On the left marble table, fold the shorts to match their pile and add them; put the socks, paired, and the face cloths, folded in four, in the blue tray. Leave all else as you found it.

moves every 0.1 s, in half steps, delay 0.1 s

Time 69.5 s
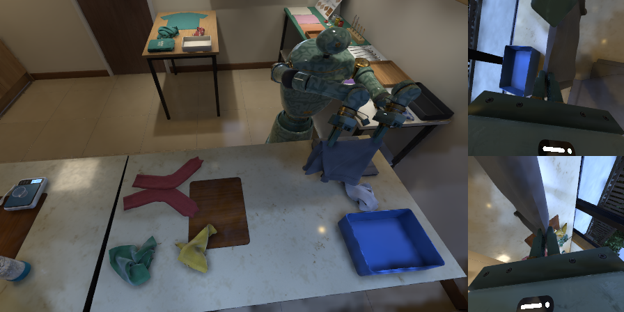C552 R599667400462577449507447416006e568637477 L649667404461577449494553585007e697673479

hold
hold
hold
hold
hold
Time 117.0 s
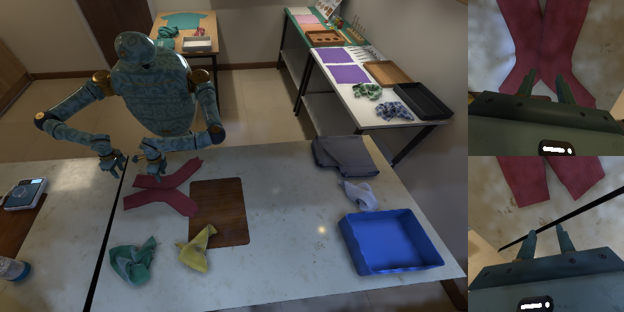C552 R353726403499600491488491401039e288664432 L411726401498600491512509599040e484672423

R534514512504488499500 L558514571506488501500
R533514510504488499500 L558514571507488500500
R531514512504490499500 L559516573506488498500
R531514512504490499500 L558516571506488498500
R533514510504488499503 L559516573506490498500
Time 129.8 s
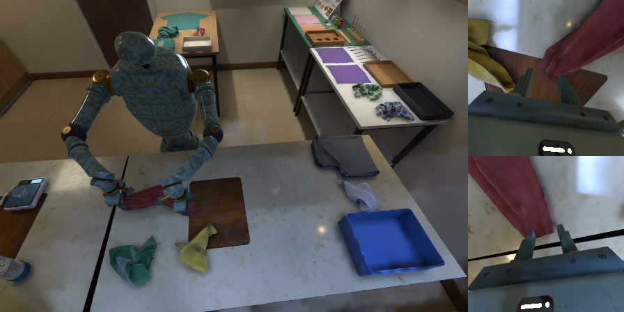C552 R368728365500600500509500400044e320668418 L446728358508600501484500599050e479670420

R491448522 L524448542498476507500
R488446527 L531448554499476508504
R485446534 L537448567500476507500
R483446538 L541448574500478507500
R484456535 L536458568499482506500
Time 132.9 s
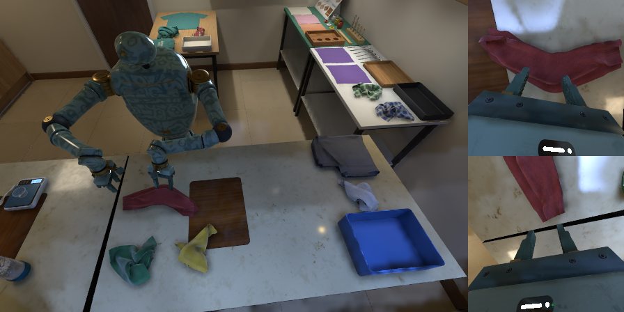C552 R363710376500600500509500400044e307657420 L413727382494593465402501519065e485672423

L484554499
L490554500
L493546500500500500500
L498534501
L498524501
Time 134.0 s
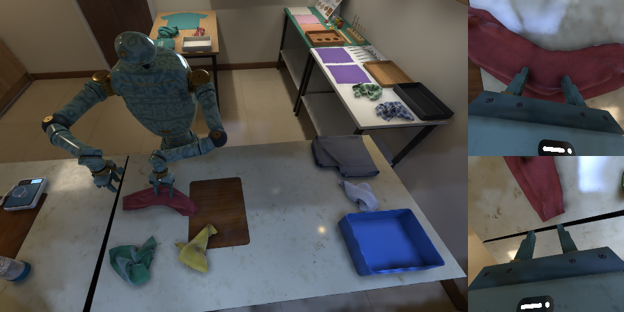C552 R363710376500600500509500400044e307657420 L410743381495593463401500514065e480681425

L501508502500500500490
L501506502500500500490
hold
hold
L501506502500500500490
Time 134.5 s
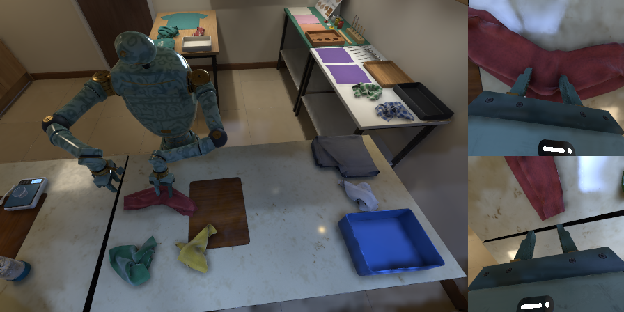C552 R363710376500600500509500400044e307657420 L410743381495593463401500514055e481681425

L501506502500500500490
hold
L500506500502500499490
L501506502502500499490
hold
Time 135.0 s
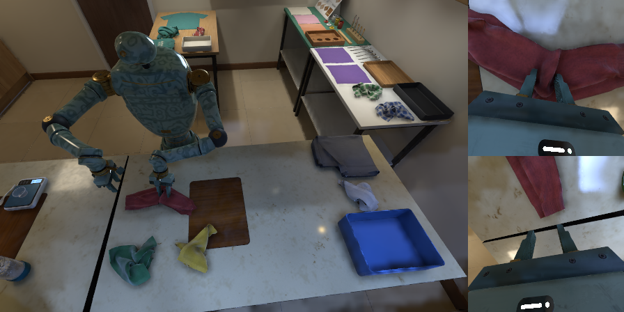C552 R363710376500600500509500400044e307657420 L410743381495593463401500514035e480681425

hold
L501506502500500500490
L500506500500500500490
hold
hold
L501506502500500500490
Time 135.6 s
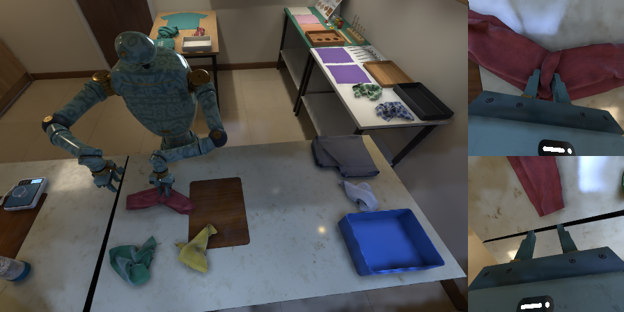C552 R363710376500600500509500400044e307657420 L410743381495593463401500514026e481682425

L501506502500500500490
L501506502502500499503
L501506502502500499493
hold
hold
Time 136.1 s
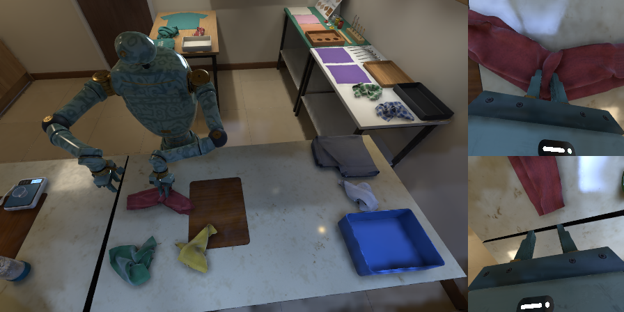C552 R363710376500600500509500400044e307657420 L410743381495593463401500514010e481682425

hold
L501506502500500500495
L501506502500500500495
hold
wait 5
L499494498502500499500
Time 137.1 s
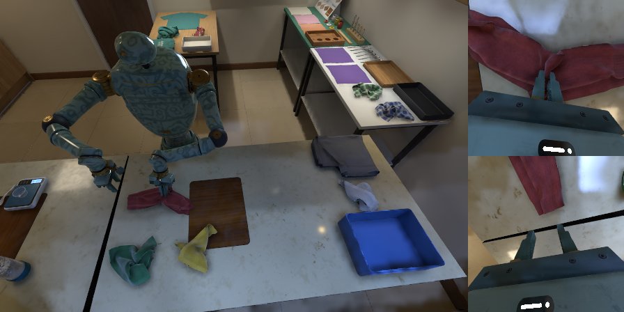C552 R363710376500600500509500400044e307657420 L410743381495592462401500514007e481682425

L498482497504500499500
L498466494504500499500
L497450492504500499500
L496438491506500501500
L497432490507500500500
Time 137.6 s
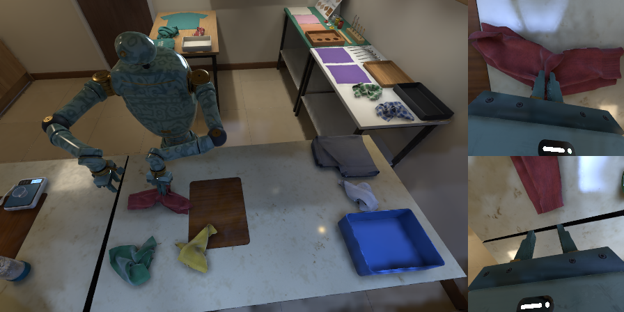C552 R363710376500600500509500400044e307657420 L409735380495594466401500514007e480678423

L500430490507500500500
L502430489507500500500
L503428490509500498500
L503426490509500498500
L506422488509500498500
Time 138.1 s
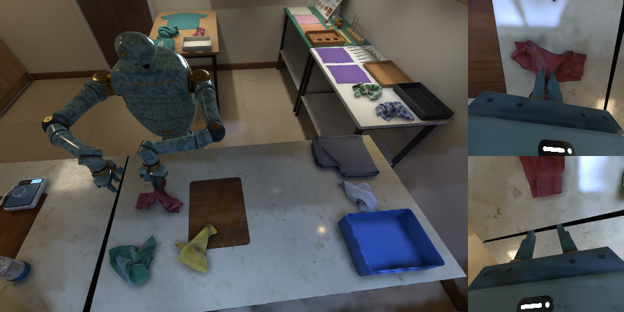C552 R363710376500600500509500400044e307657420 L410714376496596473401500514007e478663419

L512420489509500498500
L520416490510500497500
L527416490512500499500
L532422493512500499500
L536430498512502499500
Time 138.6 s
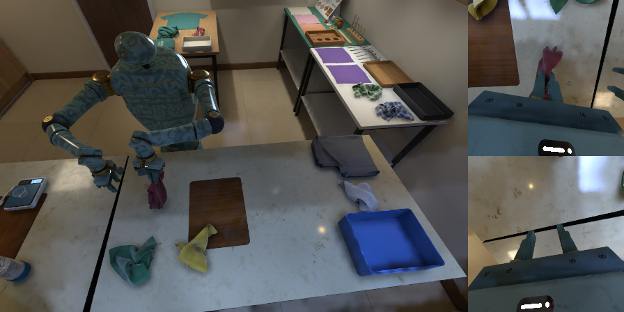C552 R363710376500600500509500400044e307657420 L415693373497598483401500514007e479649418

L540440503510508497500
L546448505508516497500
L554454509508522497500
L564456509508524497500
L576460511508524497500
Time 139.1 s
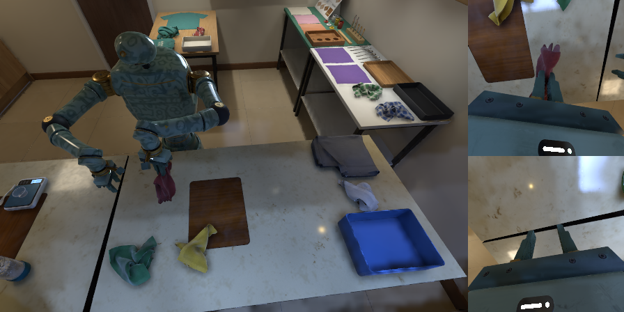C552 R363710376500600500509500400044e307657420 L429679374498600491404501529007e486641422

L584464512508524497500
L594466512508526497500e554498529
L600472513508526497500
L600478513508524497500
L594482512505520496500
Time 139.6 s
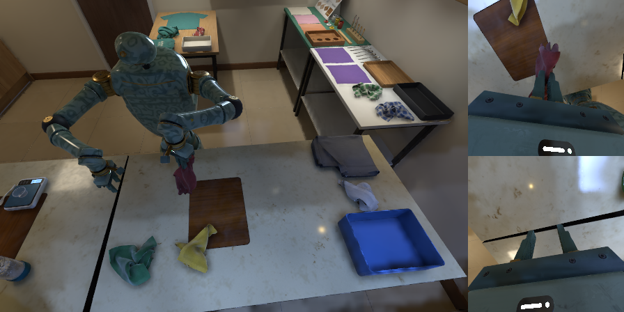C552 R363710376500600500509500400044e307657420 L454671377498600498413500550007e500639429

L576490511503516498500
L555496507503512498500
L530498503
hold
hold
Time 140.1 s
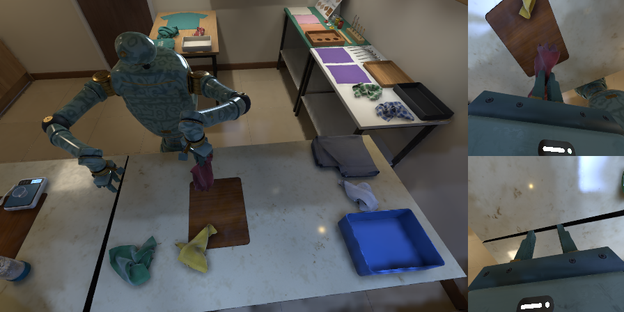C552 R363710376500600500509500400044e307657420 L466670378500600500418500557007e506639434

hold
hold
hold
hold
hold
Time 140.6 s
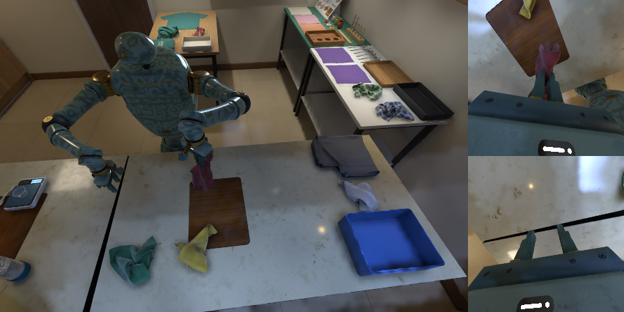C552 R363710376500600500509500400044e307657420 L466670378500600500418500557007e506639434

B499502499
B498505497
B497509495
B496513493
B494517491
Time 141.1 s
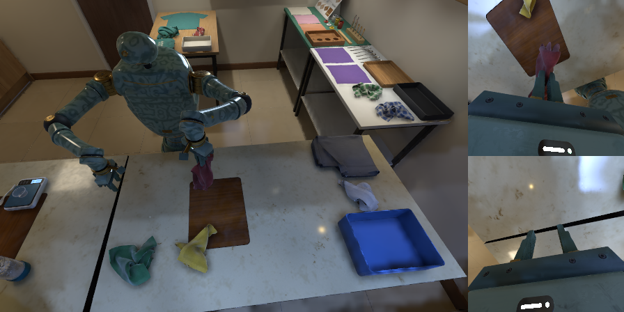C552 R365710378500600500508500400044e309657423 L468670378500600500419500558007e508639433

B492520489
B491524487
B490527486
B489531484
B488534482
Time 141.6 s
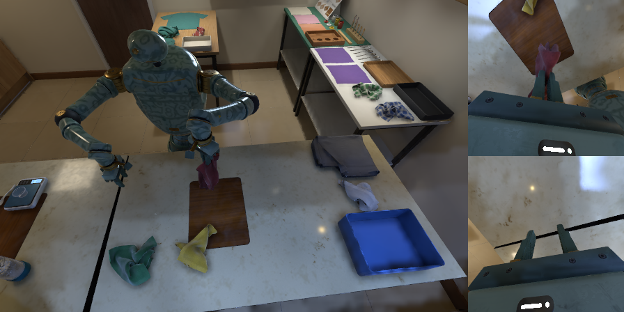C552 R371710384500600500503500400044e318657432 L474670380500600500421500562007e518639433

B488537480
B487540479
B485542477
B484544476
B484547475
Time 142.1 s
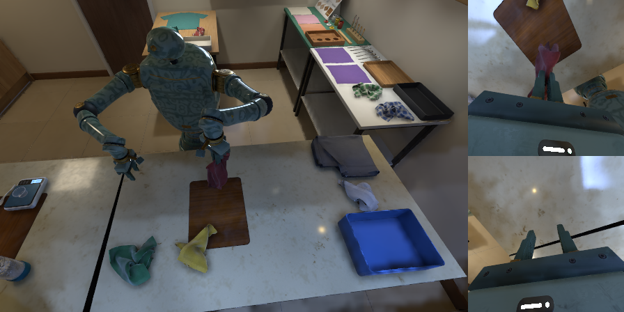C552 R382710394500600500495500400044e333657446 L484670381500600500427500568007e532639431

B483550474
L503500500 B482551473
B482553472
B482554471
B481556470
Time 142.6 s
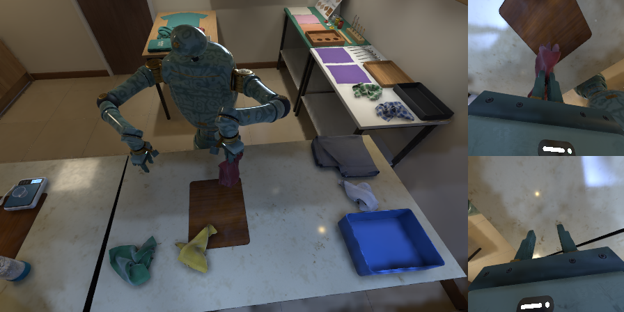C552 R398710405500600500485500401044e354657462 L498670382500600500434500575007e550639426

B481556470
B481557470
B481557470
B480558469
B480557469
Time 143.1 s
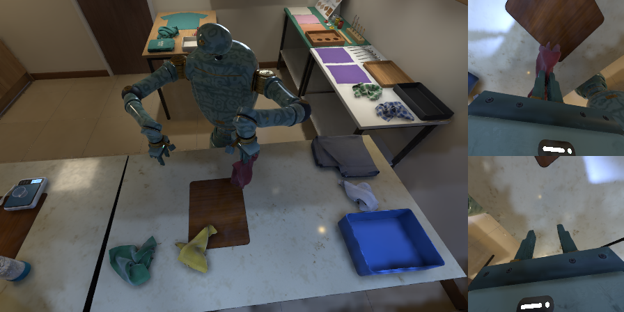C552 R416710415500600500473500404044e379657477 L513670381500600500443500582007e570639419

B481556470
B481556471
B481555471
B482554471
B483552472
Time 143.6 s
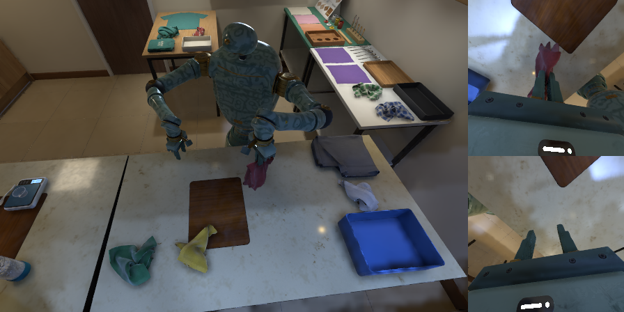C552 R433710423500600500464500407044e399657486 L526670379500600500452500587007e585639412

B483551473
B483549474
B484546475
B485544477
B485542478
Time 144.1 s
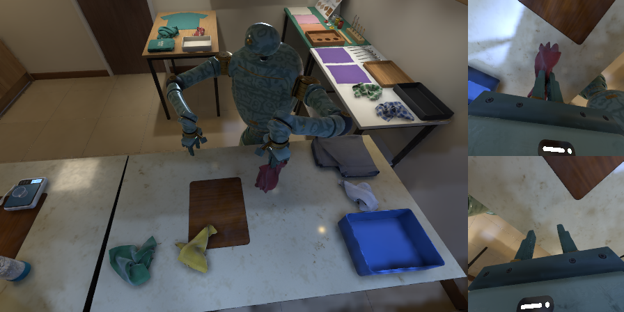C552 R450710428500600500455500411044e423657495 L538670376500600500460500592007e600639403

B486539479
B488535481
B489532483
B489529484
B490526486
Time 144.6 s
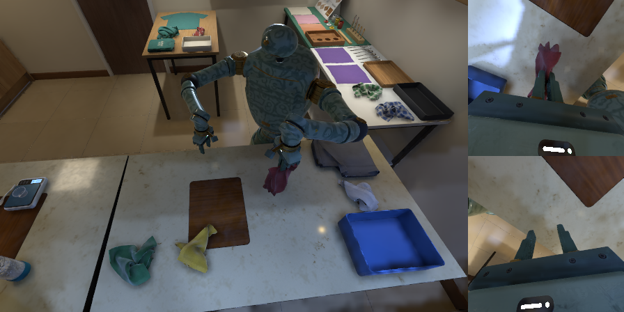C552 R464710431500600500448500414044e445657501 L548670372500600500468500595007e613639393

B492523488
B494519490
B495515492
B496511494
B497508496
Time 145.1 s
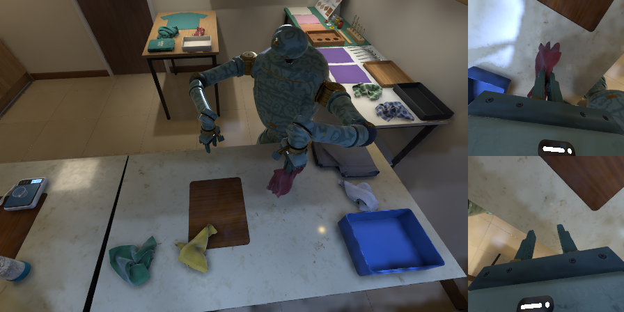C552 R470710432500600500445500416044e454657502 L552670370500600500471500596007e618639389

B498504498
R500500500
hold
hold
hold
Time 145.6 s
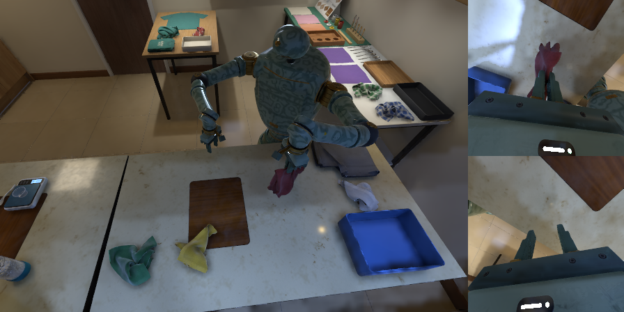C552 R471710433500600500445500417044e455657502 L552670370500600500471500596007e618639389

hold
hold
L514498495
L532496486497502500500
L552494479e542494503
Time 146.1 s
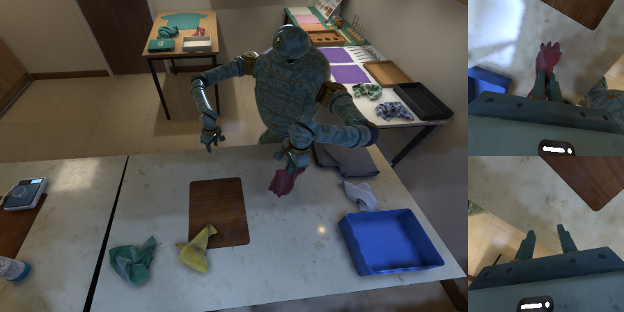C552 R471710433500600500445500417044e455657502 L555670369500600499472501596007e621639389

L564494472497504500500e552490506
L576494468497504500500e558502507
L584494465494504499500e563500511
L587494463494504499500e562498513
L587494463496504498500
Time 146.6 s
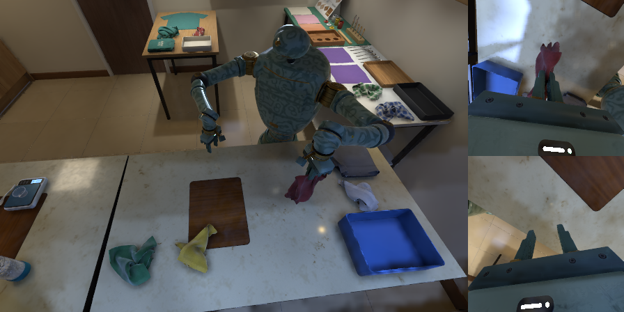C552 R471710433500600500445500417044e455657502 L575668359500600496475504597007e637638391

L587496463496504498500
L586494465494504499500
L588496467494504499500
L586496465496504498500
L588498464496504498500
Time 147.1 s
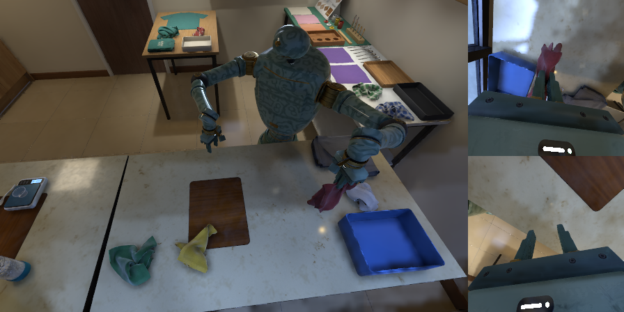C552 R471710433500600500445500417044e455657502 L599667349500600492478508597007e650641395

L586496465494504499500
L588498467494504499500
L588498467494504499500
L588498467495504496500
L588498467495504496500
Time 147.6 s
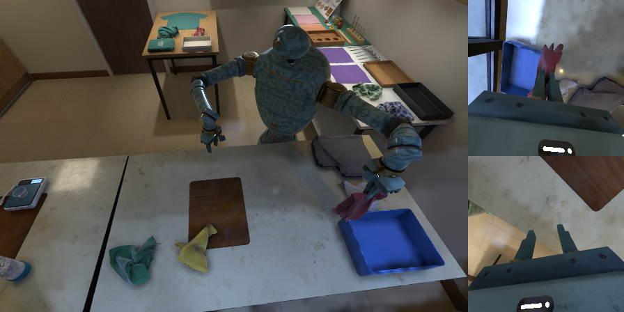C552 R471710433500600500445500417044e455657502 L622667340501599488482512598007e659644399

L588498467493504498500
L588500467493504498500
L587500470493504498500
L587500470492504499500
L589500469492504499500
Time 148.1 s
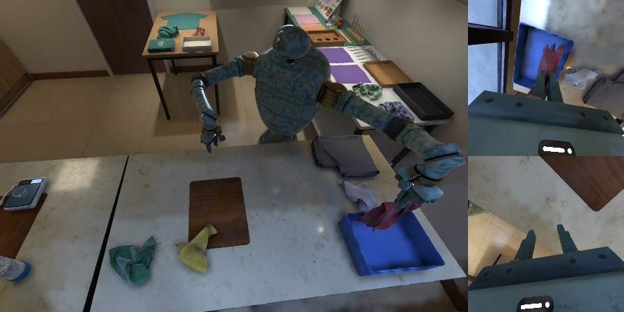C552 R471710433500600500445500417044e455657502 L645667331501598482485518597007e663646402

L589500469493504498500
L587502470493506498500
L584502469490506497500
L580500470
L572500473493502498500
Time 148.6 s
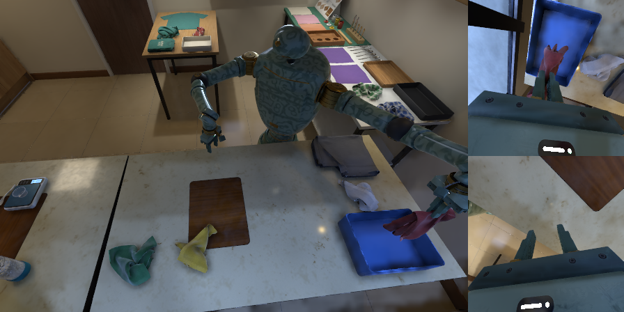C552 R471710433500600500445500417044e455657502 L669668323501597477489523597007e661644400

L554500479493504498500
L539500486
L520498493
L505496496
hold
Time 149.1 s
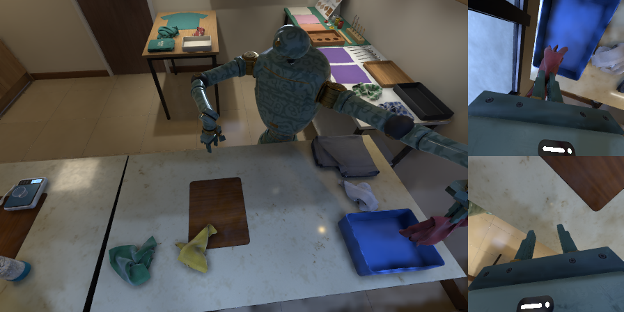C552 R471710433500600500445500417044e455657502 L678669320501597475491525596007e656640398

L499496498499500498500
hold
L500498500
hold
hold
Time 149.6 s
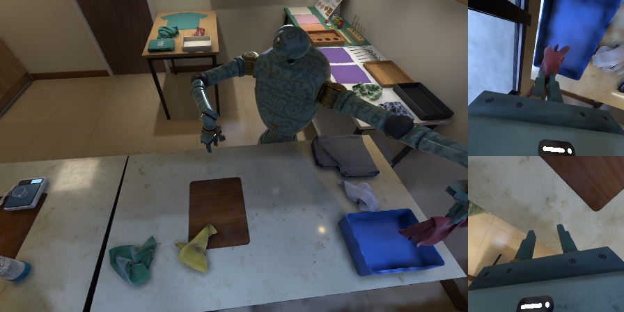C552 R471710433500600500445500417044e455657502 L678668319502597475491526596007e655640398

hold
hold
hold
hold
hold
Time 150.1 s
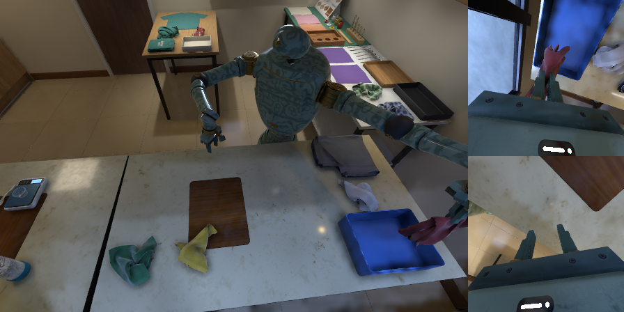C552 R471710433500600500445500417044e455657502 L677668319502597475491526596007e655640398

hold
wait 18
L482498496497500500500
L460498490494500499500
L439500485493500500500
L426502481493500500500
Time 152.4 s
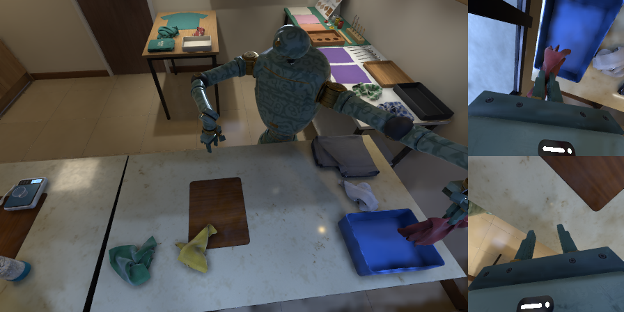C552 R471710433500600500445500417044e455657502 L672668318503596472491528596007e658644399

L416506478490502500500
L415508476489502498500
L426512475489500498500
L439514475488500501500
L454516479488500501500
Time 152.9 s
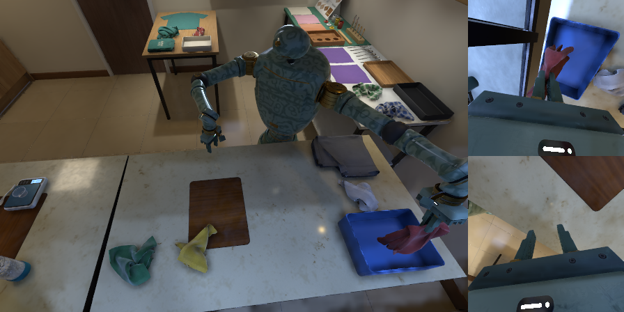C552 R471710433500600500445500417044e455657502 L651671311504593464492537593007e656648398

L467520480487500500500
L477534480489502498500
L484548482489502498500
L490554483487500500500
L494554479487500500500
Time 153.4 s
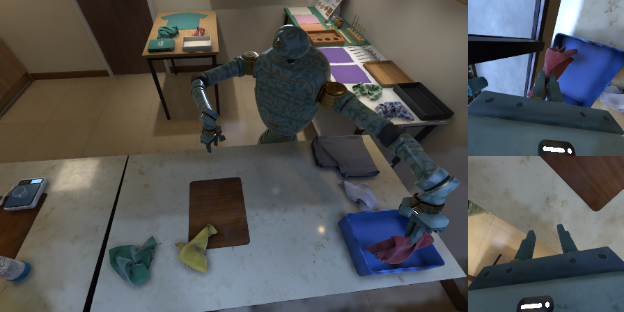C552 R471710433500600500445500417044e455657502 L643681306504589454492546589007e659653399

L500546473487500500500
L502536466489500498500
L504530462489500498500
L504526465490500500500
L503526480
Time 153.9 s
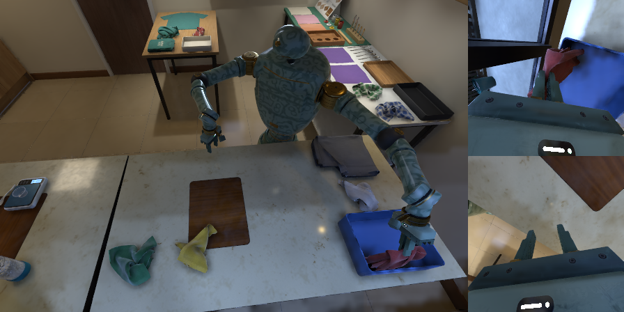C552 R471710433500600500445500417044e455657502 L643691298505584446493554584007e656656397

L500526497
L500526517500500500500
L498526534504500499500
L496524545506500501500
L496524548507500502500
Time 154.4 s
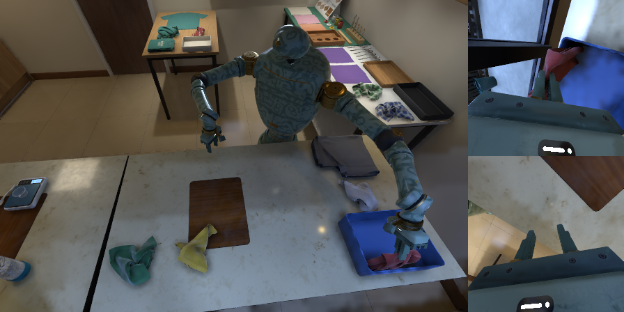C552 R471710433500600500445500417044e455657502 L643700300505584446492554584007e661658400

L497528547508502501500
L495528544510502500500
L496530541513500500500
L497530540514500502500
L497532540514500502500
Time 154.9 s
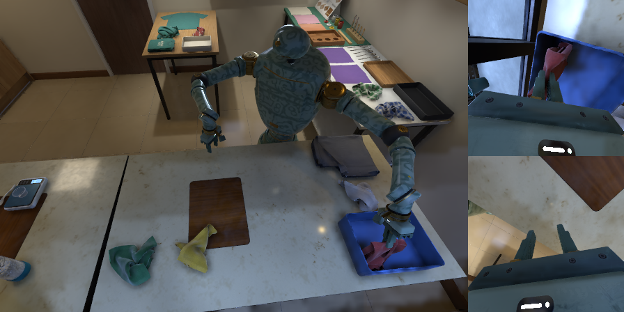C552 R471710433500600500445500417044e455657502 L642707311504588453492547588007e666658404

L496532538516500501500
L498532537517500502500
L496532535515500504500
L496534535514500502500
L496536535514502502500
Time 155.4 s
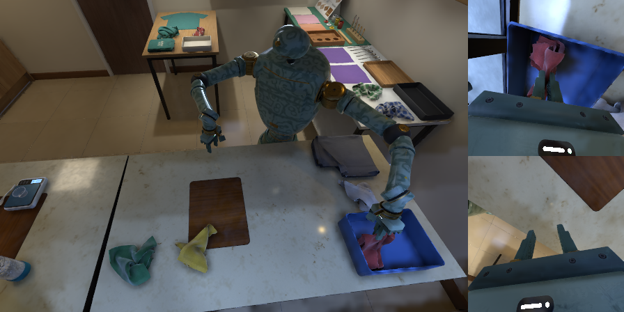C552 R471710433500600500445500417044e455657502 L641717322503594466491534594007e669658406

L497536532513500500500
L498536531513500500500
L497536530514500502500
L497536530514500502500
L498534527513500500500
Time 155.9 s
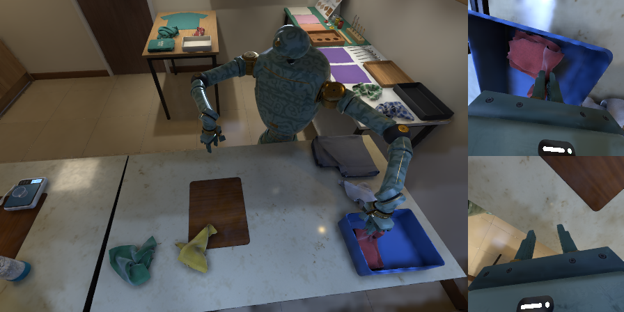C552 R471710433500600500445500417044e455657502 L640727330502598478491522597007e669659407

L498532524511502502500
L499524518508502501500
L498516514506500501500
L499508508
hold
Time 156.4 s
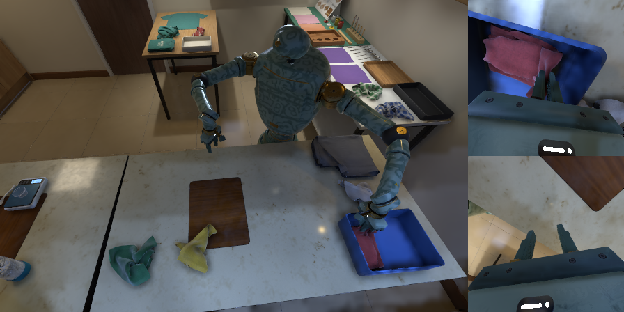C552 R471710433500600500445500417044e455657502 L640733335501599485491515599007e669660406

L500500500
hold
hold
L501500502
L500506507
L500514510500500500510
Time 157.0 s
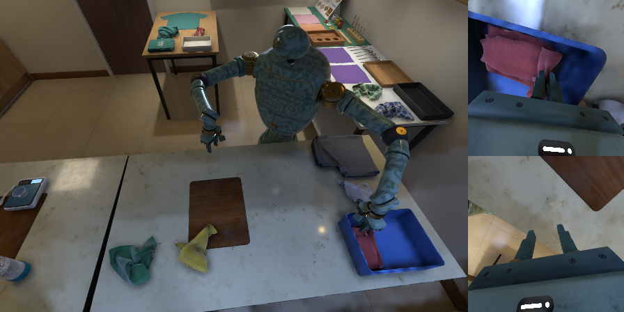C552 R471710433500600500445500417044e455657502 L640734335501599486491514599007e669660406

L500510503
L501504494500500500514
L502500489
L502498489
hold
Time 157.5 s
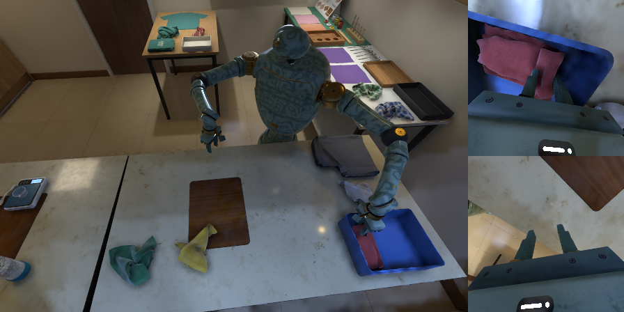C552 R471710433500600500445500417044e455657502 L640736334501599486491514599031e668661406

L499496498
hold
L500498500500500500503
hold
hold
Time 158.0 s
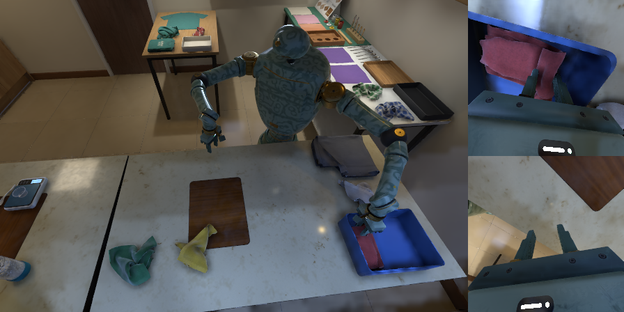C552 R471710433500600500445500417044e455657502 L640736334501599486491514599034e667662405

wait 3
L501490502
L501478502
L501464502
L501454502
L501442502503500500500
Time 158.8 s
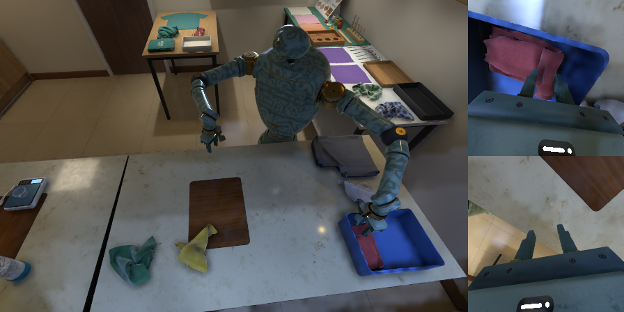C552 R471710433500600500445500417044e455657502 L640730334501599486491514599034e669659406

L504434505
L513422510506500501500
L523416520508500501500
L530426527510500500500
L537444532510500500505
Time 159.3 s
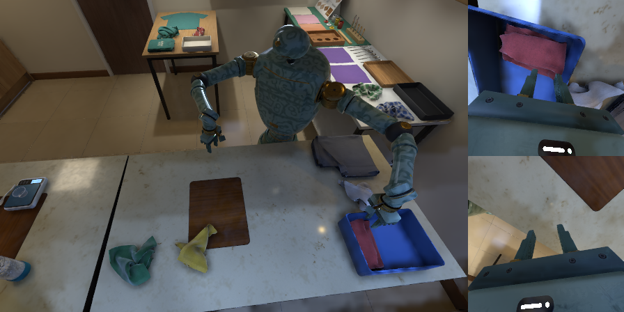C552 R471710433500600500445500417044e455657502 L643711337501600490491510599034e672654409

L544462542508500501500
L551472552508500501504
L553480558508500501500e540478547
L553488558508500501500e536482548
L544494549
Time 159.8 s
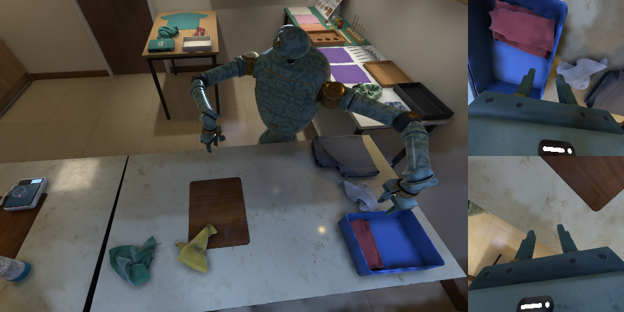C552 R471710433500600500445500417044e455657502 L654703347500600497491503600043e679649417

L533498538
L517500522503500500500
hold
hold
hold
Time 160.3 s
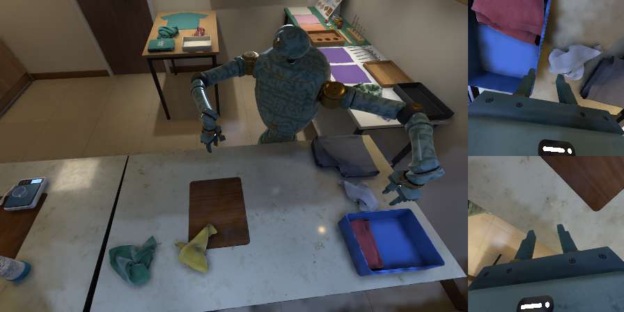C552 R471710433500600500445500417044e455657502 L662702356500600500491500600043e684646425

L512510519
L522522539503500500500
L534536559504502499500
L540546570506502501500
L540550570506502501500e523494555
